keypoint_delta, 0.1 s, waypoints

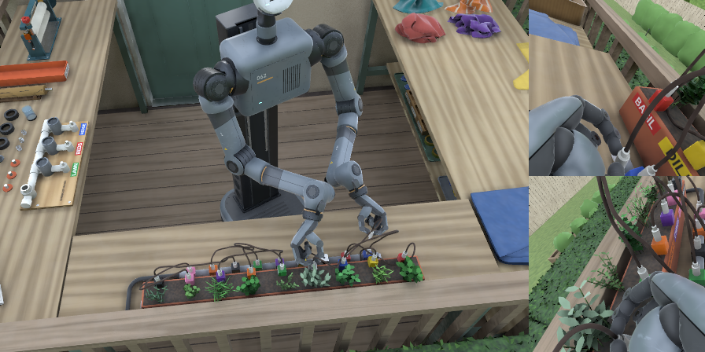R 114 1279 631, 41 52 -75, -91 31 -28, 0, tips 16 34 108, 24 51 108, 6 44 63, -13 42 57. L 319 1342 766, -19 50 -84, -97 -22 9, 0, tips 17 -34 108, 25 -57 109, 6 -45 63, -14 -43 56. Base. Camera 1412, -2 80 61, 100 3 0

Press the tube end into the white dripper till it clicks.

R500502499500502502500502502t502508497i500496498m500499500r500500500 L500499498505502500496500501t502491496i499507495m500500500r500500500 B500500500
